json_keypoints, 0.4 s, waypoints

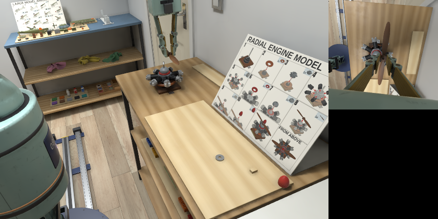R 678 268 972, 2 1 -100, 100 -9 2, 24. Camera 292 -753 1353, 26 80 -53, 93 -36 -9
{"arm": {"points": [675.5, 267.1, 1092.0, 655.9, 269.9, 971.6, 700.0, 266.1, 972.5]}}

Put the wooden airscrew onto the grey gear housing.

{"arm": {"points": [645.7, 260.0, 1079.9, 623.8, 260.3, 959.9, 666.7, 260.6, 959.8]}}
